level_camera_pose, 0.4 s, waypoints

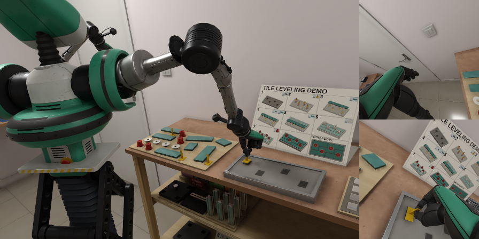R 213 495 899, -4 100 8, 75 -2 66, 0, tips 15 42 124, 16 54 125, 6 45 63, -10 42 56, -22 42 51. L -380 118 1343, 0 100 0, -18 0 -98, 96, tips 15 12 123, 21 -106 124, 4 -106 125, -13 -107 122, -28 -104 102. Base. Camera 1412, -4 33 94, 99 13 0
R553624475496600508575498566000t500500500i500500500m500500500r500500500l500500500 L405529586500600500482500402096t500500500i500500500m500500500r500500500l500500500 B500500500

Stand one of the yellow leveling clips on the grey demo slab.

R554625475497600507575498566000t503510497i502489496r500501500l501500500
